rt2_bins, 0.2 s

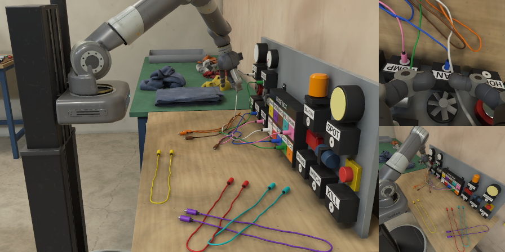R 612 418 171, 30 -1 -96, -11 99 -5, 16, tips 0 -21 158, 30 123 159, 0 19 160, -30 124 158. Base. Camera 294 -1254 573, 6 95 -32, 100 -7 -1

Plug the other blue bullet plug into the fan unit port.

0 112 111 159 107 126 128 228 128 128 128 128 128 128 128 128 128 128 128 127 128 128 128
